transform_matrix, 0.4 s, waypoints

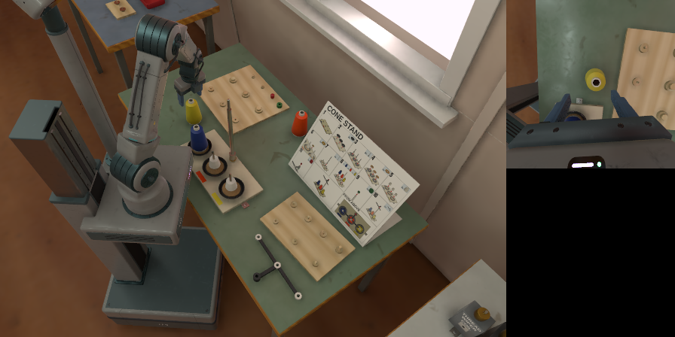R 134 446 160, -14 12 -98, 69 73 -1, 76. Base. Camera 444 -636 1236, -4 58 -82, 100 6 0
matrix: -0.712 0.688 -0.137 0.134 0.678 0.725 0.120 0.446 0.182 -0.007 -0.983 0.160; gripper: 0.076
base: 0.000 0.000 0.000

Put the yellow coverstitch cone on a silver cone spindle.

matrix: -0.741 0.647 -0.177 0.127 0.633 0.762 0.138 0.467 0.224 -0.010 -0.975 0.143
